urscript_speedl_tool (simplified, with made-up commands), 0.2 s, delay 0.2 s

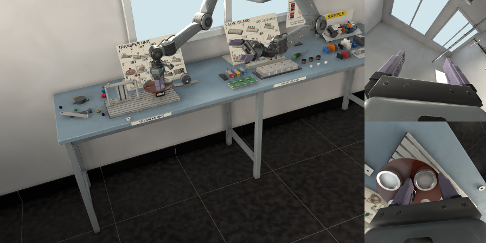R -213 938 1844, 0 100 0, -26 0 -96, 61. L 198 630 1541, -82 -28 -50, 37 40 -84, 94. Base. Camera 1871, -5 55 84, 100 9 0

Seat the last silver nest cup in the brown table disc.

right: speedl(in_tool([-0.067, -0.130, -0.069, 0.04, -0.03, 0.48]), a=5)
right: rq_move(71)
left: speedl(in_tool([0.000, 0.000, 0.000, 0.00, 0.00, 0.00]), a=5)
left: rq_move(0)
set_base([0.000, 0.000, 0.00])
